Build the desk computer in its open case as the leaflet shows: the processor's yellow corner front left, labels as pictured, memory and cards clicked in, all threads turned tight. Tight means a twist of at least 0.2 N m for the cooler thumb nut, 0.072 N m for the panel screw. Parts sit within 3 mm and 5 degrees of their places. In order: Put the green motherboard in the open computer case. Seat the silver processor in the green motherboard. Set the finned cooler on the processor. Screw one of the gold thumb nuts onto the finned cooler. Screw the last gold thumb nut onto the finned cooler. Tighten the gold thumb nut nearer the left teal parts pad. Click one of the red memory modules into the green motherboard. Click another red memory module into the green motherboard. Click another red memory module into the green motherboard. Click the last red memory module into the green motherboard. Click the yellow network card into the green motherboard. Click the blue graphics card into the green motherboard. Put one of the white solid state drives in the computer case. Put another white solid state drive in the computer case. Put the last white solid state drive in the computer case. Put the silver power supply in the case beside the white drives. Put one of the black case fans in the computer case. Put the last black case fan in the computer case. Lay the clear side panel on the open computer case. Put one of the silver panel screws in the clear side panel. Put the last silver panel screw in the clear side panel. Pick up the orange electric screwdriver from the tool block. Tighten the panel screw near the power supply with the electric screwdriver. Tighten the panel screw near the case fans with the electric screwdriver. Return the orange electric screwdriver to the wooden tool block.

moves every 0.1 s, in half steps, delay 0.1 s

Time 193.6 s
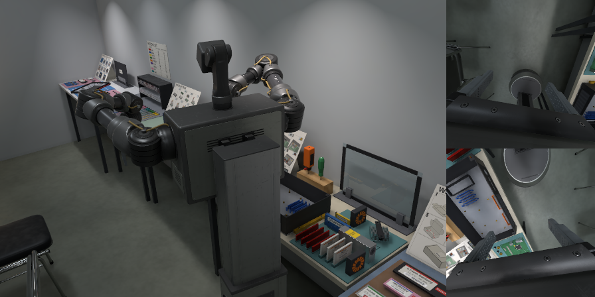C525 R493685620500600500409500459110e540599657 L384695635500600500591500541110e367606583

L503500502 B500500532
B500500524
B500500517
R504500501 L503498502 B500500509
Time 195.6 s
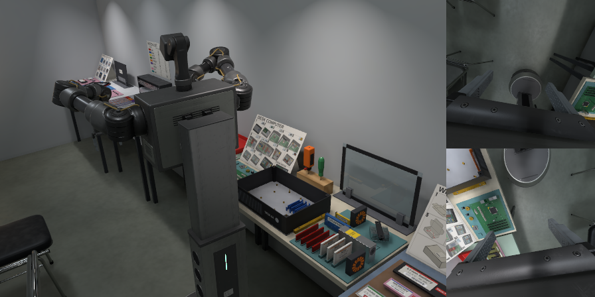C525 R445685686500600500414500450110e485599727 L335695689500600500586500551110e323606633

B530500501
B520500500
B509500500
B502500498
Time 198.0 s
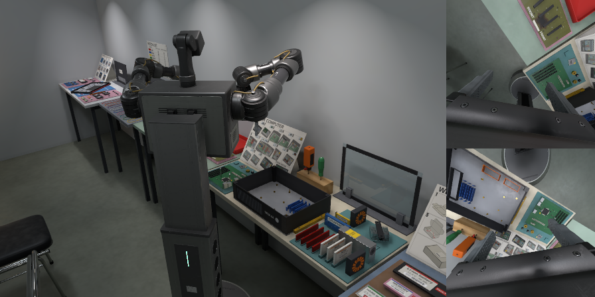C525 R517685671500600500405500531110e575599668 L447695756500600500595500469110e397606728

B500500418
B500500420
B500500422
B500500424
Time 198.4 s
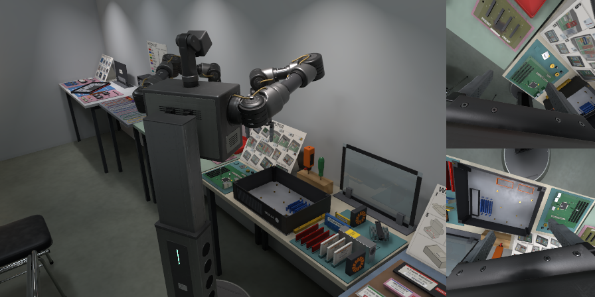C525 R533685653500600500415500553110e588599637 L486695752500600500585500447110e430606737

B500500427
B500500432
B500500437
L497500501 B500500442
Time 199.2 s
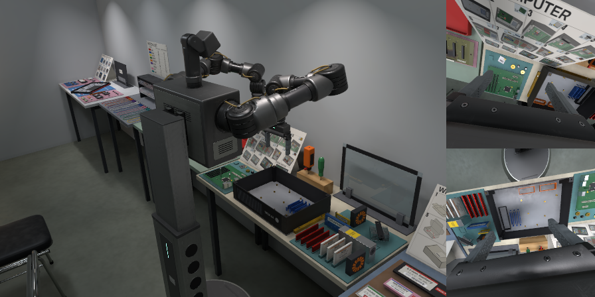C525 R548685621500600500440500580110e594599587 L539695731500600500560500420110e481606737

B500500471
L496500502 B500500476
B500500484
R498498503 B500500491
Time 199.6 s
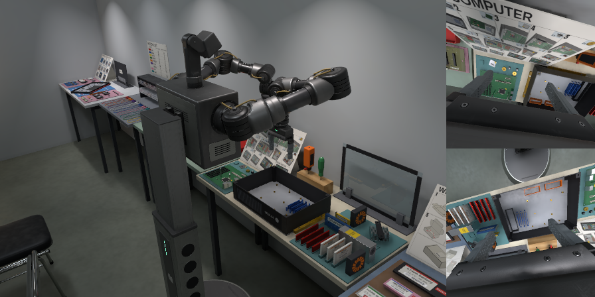C525 R549685614500600500446500584110e592599576 L548695724500600500554500416110e491606735

hold
R499500502
hold
hold
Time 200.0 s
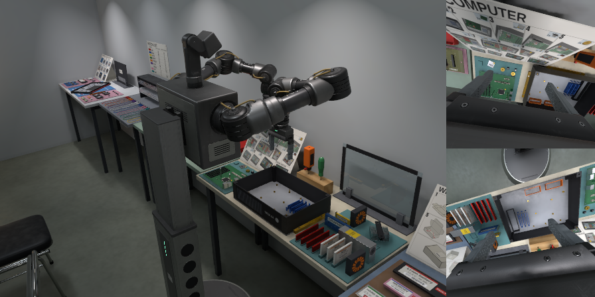C525 R549685614500600500446500584110e592599576 L549695724500600500554500416110e492606734

L500498500
hold
hold
hold
R509508487500508500500e504496483 L482512495
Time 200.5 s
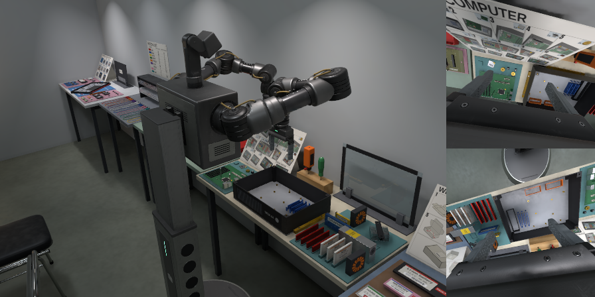C525 R549685614500600500446500584110e592599576 L549695724500600500554500416110e492606734

R523520470500518500500e504488465 L460530488
R541536443500534500500e510488435 L429554477
R555548424500546500500e514496411 L406570471
R564554411500552500500e517518389 L392580467500498500500
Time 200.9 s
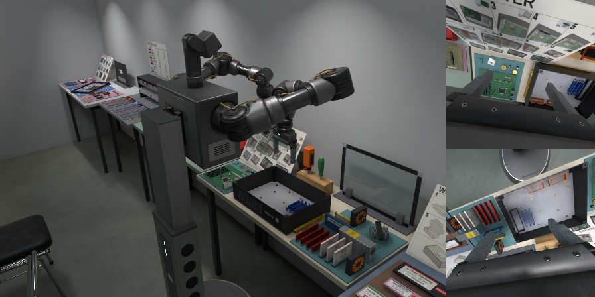C525 R555690606500600500461500592110e594597564 L539703721500600500554500416110e484611741

R567558407500554500500e516540376 L391582466
R568558406500556500500e507554370 L389582464
R569558407500556500500e496564365 L391580466
R567558407498554499500 L388582466500498500500
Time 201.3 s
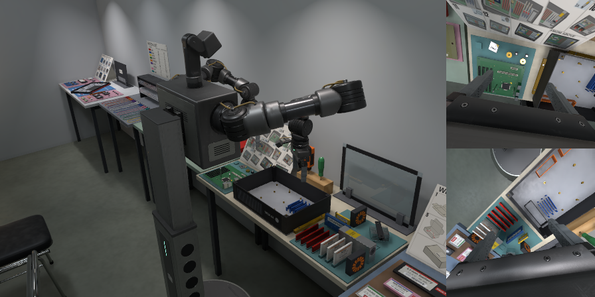C525 R567700590500600500494500600110e596604544 L519717715500600500555500416110e476620746

R562554414498550499500 L390582467
R547542433499540497500 L389582469
R533528455501528498500 L393578469e451566508
R516512479 L416560475e463548504
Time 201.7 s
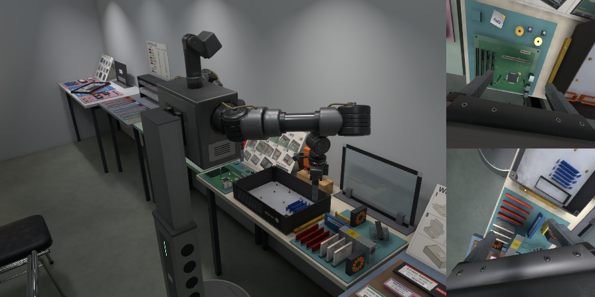C525 R580711573500600500529500596110e593615521 L497734708500600501555500417110e465634750

R506504494498504499500 L442542483
R500500500498500499500 L471522493
hold
hold
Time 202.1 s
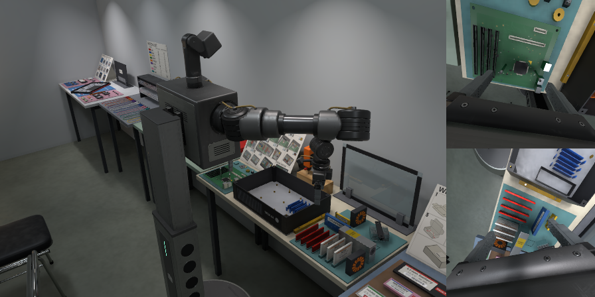C525 R581713570500600500534500594110e592616518 L483744704500600500555500417110e459642751

R500500500 L501498498500498500500
hold
L500500500
L500516500
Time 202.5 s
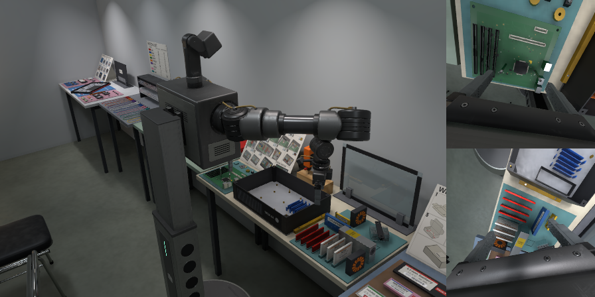C525 R581713570500600500534500594110e592616518 L483744704500600500556500417110e459642751

L503542499
L503554499e487548491
L501546498e480546494
L498530499
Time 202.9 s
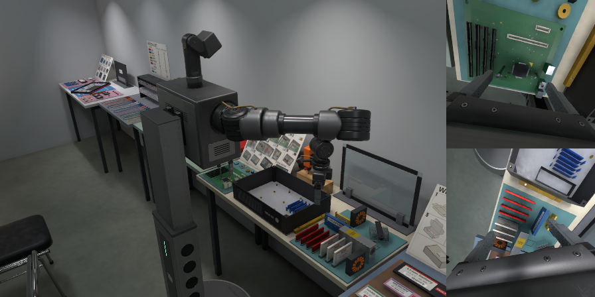C525 R581713570500600500534500594110e592616518 L484750704500600500556500417110e459647749

L500518500
L500510500
hold
hold
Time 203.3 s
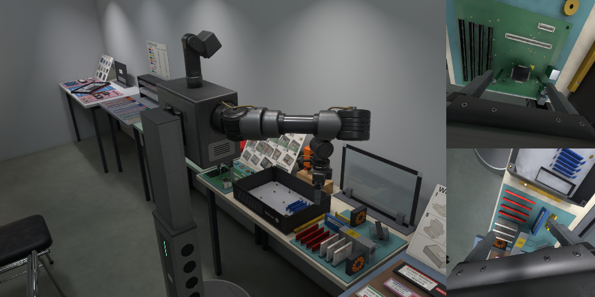C525 R581713570500600500534500594110e592616518 L484755704500600500556500417110e457652748

hold
L500500500499500502460
L500500500499500502460
L500498500500500500460
L500498500500500500460
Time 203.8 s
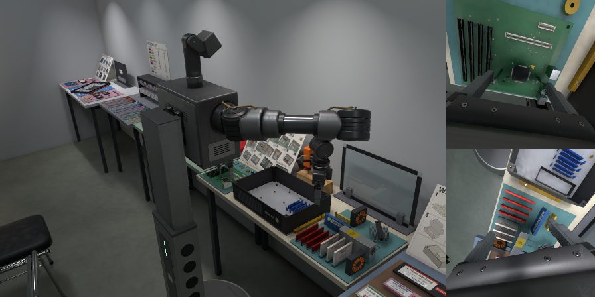C525 R581713570500600500534500594110e592616518 L484755704500600500556500417098e457652748

L500498500500500500490
L500498500500500500490
L500498500500500500490
hold
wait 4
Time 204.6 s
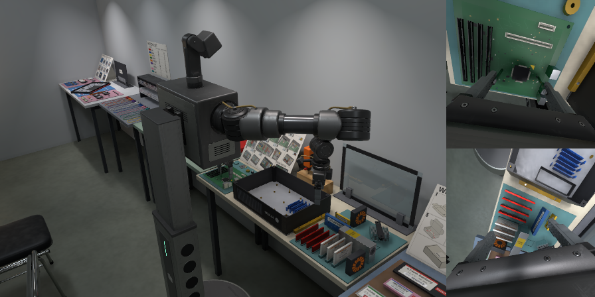C525 R582713570500600500534500594110e592616518 L484755704500600500556500417098e457652748

L500462500
L500426500
L502404501501500498500
L500408500e508436513
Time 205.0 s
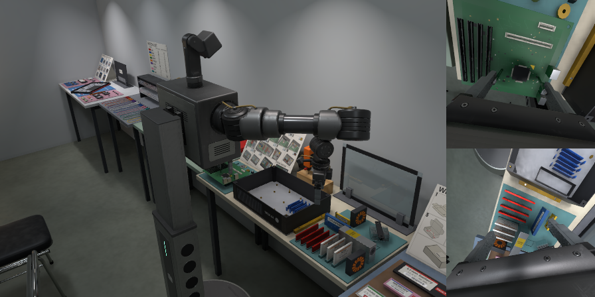C525 R582713570500600500534500594110e592616518 L484744704500600500556500417098e457645751

L500430500
L500460500
L503478492498502499500e483520501
L504480493e455568496
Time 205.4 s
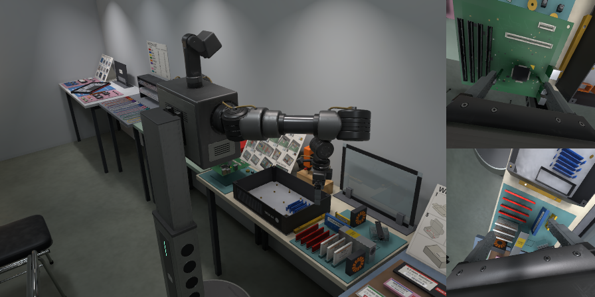C525 R582713570500600500534500594110e592616518 L484734703500600499556499417098e457640752

L497482505500500500500e442582493
L495488511e461550493
Le485518497
hold
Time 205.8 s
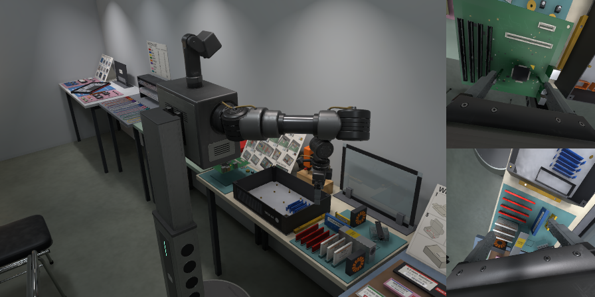C525 R581713570500600500534500594110e592616518 L484732704500600499556499417098e449650751

hold
hold
hold
hold
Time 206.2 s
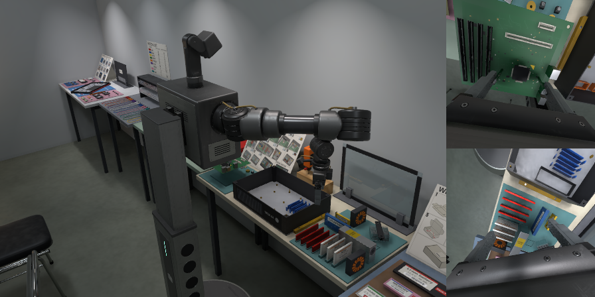C525 R582713570500600500534500594110e592616518 L484732704500600499556499417098e449651751

L500486500501510498500e507482504
L503476499503526499500e520466506
L517472489503548499500e548450503
L533474479502566501500e574442497
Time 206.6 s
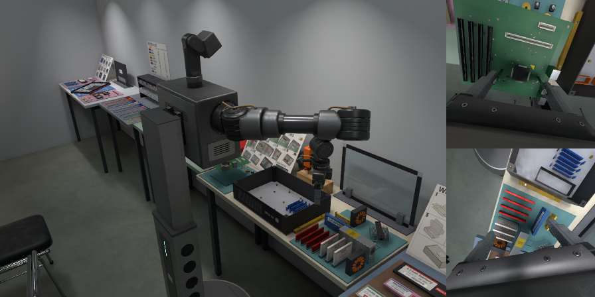C525 R581713570500600500534500594110e592616518 L485728703500600500540500408098e453645751

L549482470502578501500e599436485
L559490465502582501500e608434476
L562496465501582498500e600446466
L560496463501582498500e584468465
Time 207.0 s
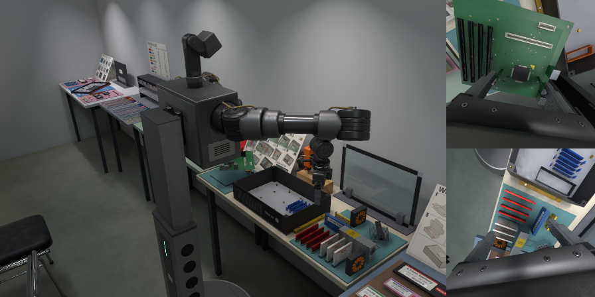C525 R582713570500600500534500594110e592616518 L495727698500600500491500400098e468636749

L560496463501582498500e570490463
L562496462500582500500e564498461
L562496462500584500500e561498459
L564498461501584498500e559496458
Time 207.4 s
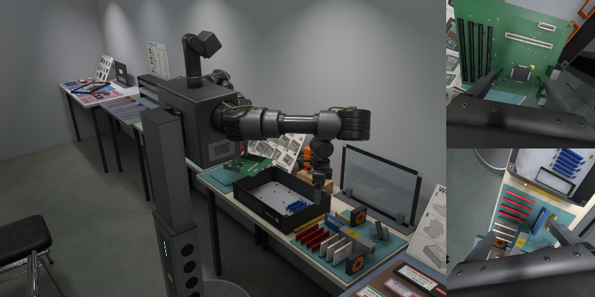C525 R581713570500600500534500594110e592616518 L507726690499600500436500423098e484632741

L563498463501582498500e557492458
L562496462501582498500e555486457
L562496462501584498500e553490453
L560496463501582498500e547492455
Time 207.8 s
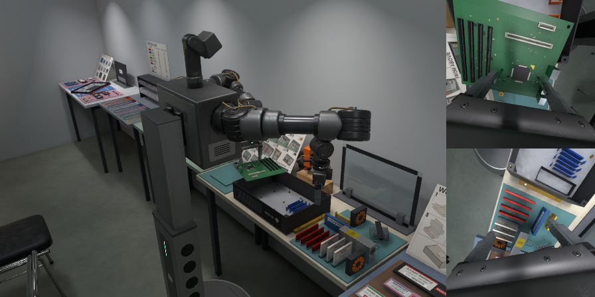C525 R582713570500600500534500594110e592616518 L522727682500600501402500479098e499630730

L563496463498582499500e546486453
L563496463498582499500
L563496463499584497500
L562496462501584498500e538498451
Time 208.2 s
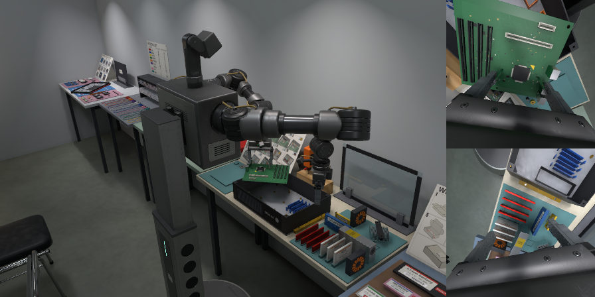C525 R582713570500600500534500594110e592616518 L534727674500600500408500538098e508628720

L562496462501582498500e537498448
L556502463498576499500e533496450
L541520474498556499500e524506461
L523542487498532499500e513522473
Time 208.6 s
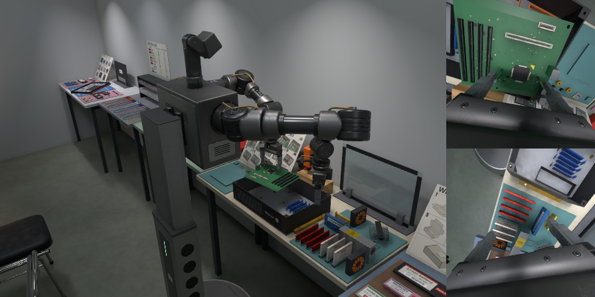C525 R582713570500600500534500594110e592616518 L546728667500600500439500579098e515628710

L508562496500514500500
L502568501
L497572501
L498568499
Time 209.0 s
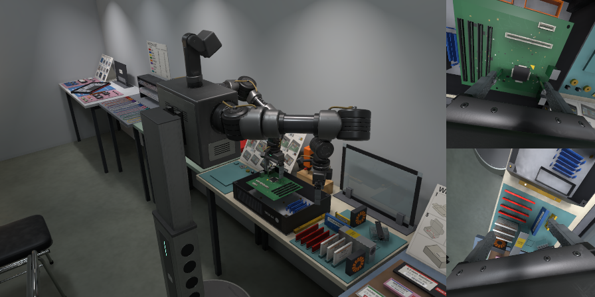C525 R582713570500600500534500594110e592616518 L547740667500600501444499583098e516635706

L498552499
L500534500
L500514500
L498502499
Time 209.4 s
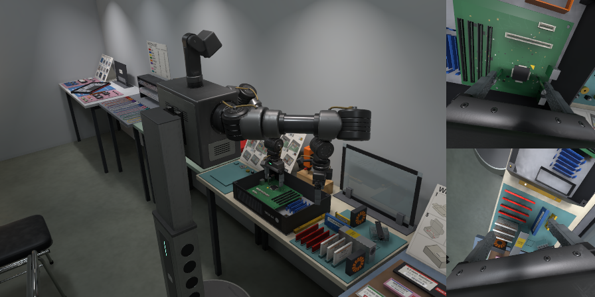C525 R582713570500600500534500594110e592616518 L547751667500600501444499583098e515644703

hold
hold
hold
L503498507498500499500
L506498513
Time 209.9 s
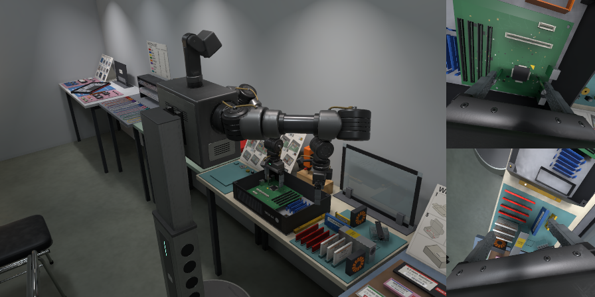C525 R582713570500600500534500594110e592616518 L547751667500600501444499583098e515644703

L504502512
L501506506
L500510500
L498510499
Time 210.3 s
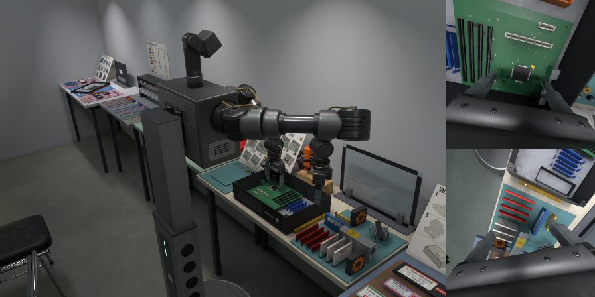C525 R582713570500600500534500594110e592616518 L548752669501600500444500583098e515645704

L498508499
L500506500
L500502500
hold
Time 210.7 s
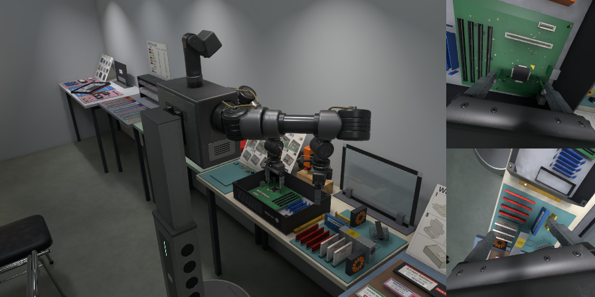C525 R582713570500600500534500594110e592616518 L548754668501600500444500583098e515646703

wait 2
L500500500
L500504500
L498504499
L498502499
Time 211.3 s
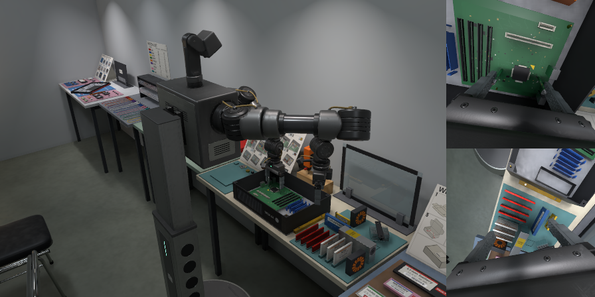C525 R582713570500600500534500594110e592616518 L548755669500600500444500583098e514647703

hold
hold
L500498500
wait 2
L498500499500500500512
hold
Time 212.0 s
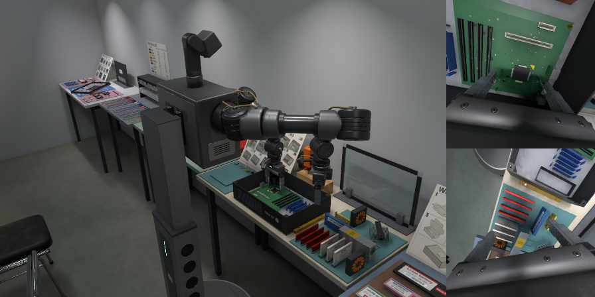C525 R582713570500600500534500594110e592616518 L548756669501600500444500583098e514648703

hold
hold
hold
hold
L500484500
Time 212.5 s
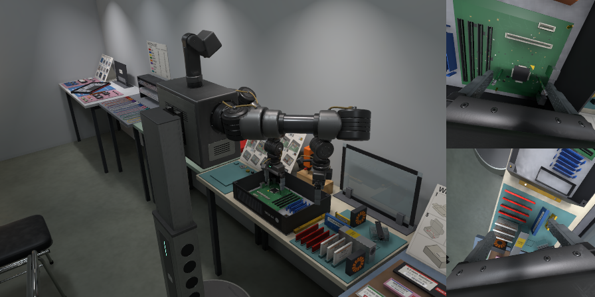C525 R581713570500600500534500594110e592616518 L548756668501600500444500583110e514648703

L500464500
L500434500
L496416507499496502460e501438527
L486410529499486502460e487432549
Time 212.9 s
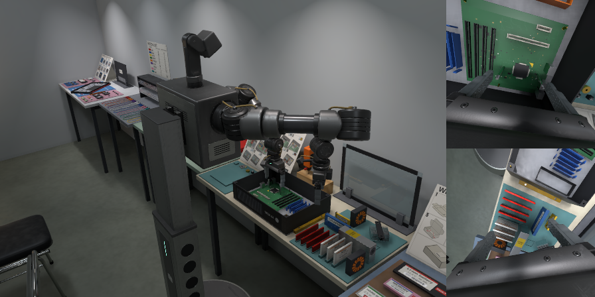C525 R582713570500600500534500594110e592616518 L548749668501600500444500583110e515643705

L471418558500472500460e468440570
L456444588500458500460e446460589
L446470610500446500466e428478596
L439490623499442502500e417488596
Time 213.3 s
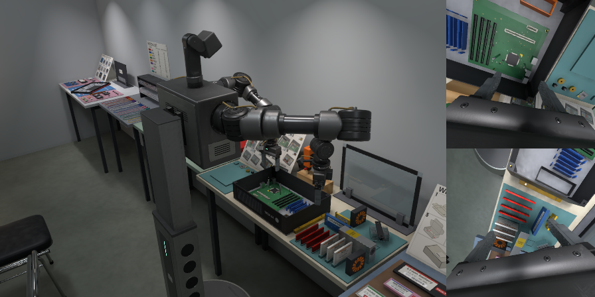C525 R582713570500600500534500594110e592616518 L543733678501600500430501572071e509631718

L438498625499440502500e412492588
L438510622499440502500
L437522619500440500500
L439532620500440500500
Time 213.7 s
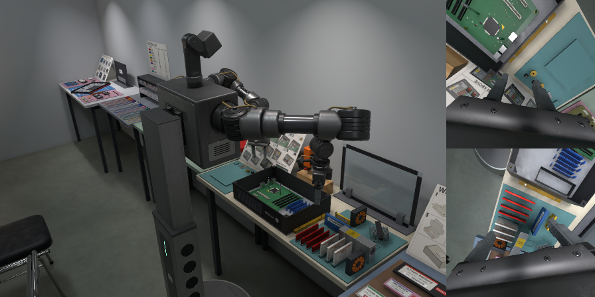C525 R581713570500600500534500594110e592616518 L530732703501600500407501537052e491630737

L438538622500442500500
L440538619500442500500
L441540617502442501500e424518531
L451544599500452500500e443518520
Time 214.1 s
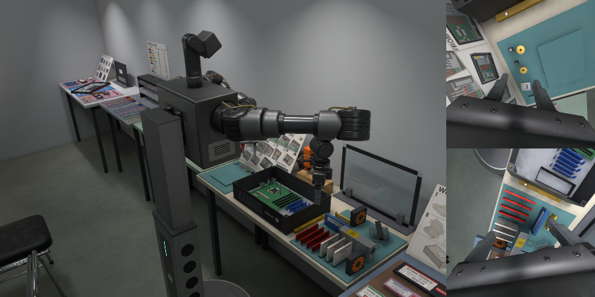C525 R581713570500600500534500594110e592616518 L516740731501600500400501490052e468636749

L461554580500462500500
L476570547500478500500
L491580518
L499566502
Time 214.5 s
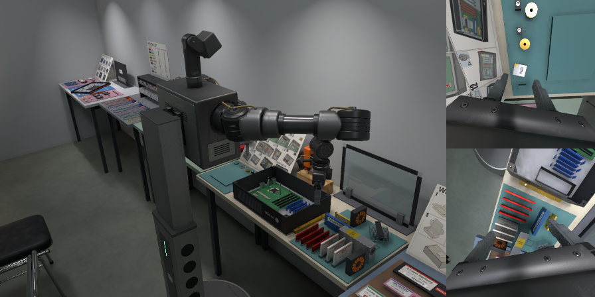C525 R581713570500600500534500594110e592616518 L509753745500600499405500468052e464644749

L502546497503500499500
L501522498
hold
hold
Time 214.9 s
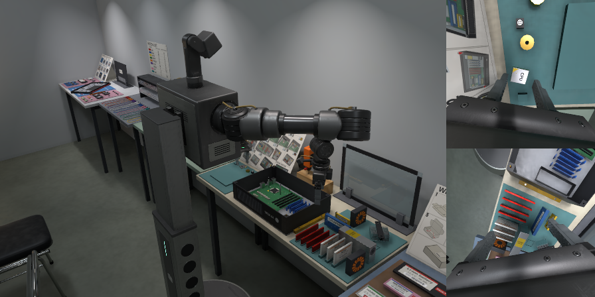C525 R582713570500600500534500594110e592616518 L509761745500600500405500467052e465648747

hold
hold
L504514501500498500500
L504528501500496500500
